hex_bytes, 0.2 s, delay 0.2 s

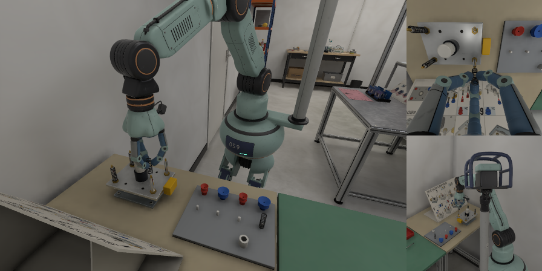R -138 309 419, 0 100 -1, 66 0 -75, 8, tips 0 -11 146, 11 6 146, -10 7 145. Base. Camera 469, 1 48 88, 100 -2 0

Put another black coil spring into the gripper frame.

8017FF8B1800800800FFF800800800800800800800800800800800800
